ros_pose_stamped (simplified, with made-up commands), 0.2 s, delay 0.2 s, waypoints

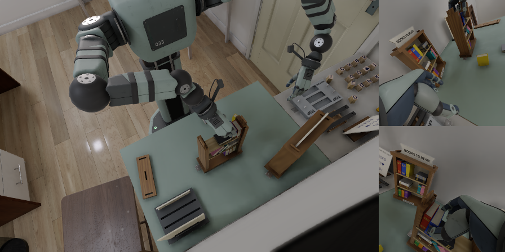R 492 46 214, 0 43 -90, 100 1 0, 24, tips 13 13 104, 13 62 105, 5 37 59, -8 34 53. L 439 363 142, -17 -25 -95, -82 57 -1, 38, tips 12 -4 105, 12 -73 105, 6 -36 62, -8 -34 55. Base. Camera 748 -182 891, -44 14 -89, 46 88 -9
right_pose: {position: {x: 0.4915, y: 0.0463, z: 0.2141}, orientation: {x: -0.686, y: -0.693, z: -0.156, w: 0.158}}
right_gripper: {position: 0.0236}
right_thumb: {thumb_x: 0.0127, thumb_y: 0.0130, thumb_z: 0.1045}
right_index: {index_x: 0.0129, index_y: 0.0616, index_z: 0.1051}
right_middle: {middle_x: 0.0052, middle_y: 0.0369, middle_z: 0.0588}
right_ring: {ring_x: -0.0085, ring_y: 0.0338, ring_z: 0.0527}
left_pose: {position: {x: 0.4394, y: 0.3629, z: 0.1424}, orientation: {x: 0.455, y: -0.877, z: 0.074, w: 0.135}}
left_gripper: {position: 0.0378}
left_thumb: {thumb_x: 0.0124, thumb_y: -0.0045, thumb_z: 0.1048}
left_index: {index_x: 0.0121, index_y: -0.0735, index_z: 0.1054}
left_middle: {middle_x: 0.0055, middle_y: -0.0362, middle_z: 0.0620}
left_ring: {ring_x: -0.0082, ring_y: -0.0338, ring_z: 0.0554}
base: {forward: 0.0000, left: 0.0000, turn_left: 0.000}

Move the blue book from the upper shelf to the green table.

right_pose: {position: {x: 0.4758, y: 0.0347, z: 0.2515}, orientation: {x: -0.685, y: -0.694, z: -0.160, w: 0.155}}
right_gripper: {position: 0.0088}
right_thumb: {thumb_x: 0.0137, thumb_y: 0.0259, thumb_z: 0.1026}
right_index: {index_x: 0.0142, index_y: 0.0489, index_z: 0.1025}
right_middle: {middle_x: 0.0052, middle_y: 0.0369, middle_z: 0.0550}
right_ring: {ring_x: -0.0084, ring_y: 0.0338, ring_z: 0.0497}
left_pose: {position: {x: 0.4394, y: 0.3633, z: 0.1420}, orientation: {x: 0.460, y: -0.874, z: 0.073, w: 0.138}}
left_gripper: {position: 0.0381}
left_thumb: {thumb_x: 0.0125, thumb_y: -0.0049, thumb_z: 0.1047}
left_index: {index_x: 0.0121, index_y: -0.0736, index_z: 0.1054}
left_middle: {middle_x: 0.0055, middle_y: -0.0362, middle_z: 0.0621}
left_ring: {ring_x: -0.0082, ring_y: -0.0338, ring_z: 0.0547}
base: {forward: 0.0000, left: -0.0006, turn_left: 0.000}
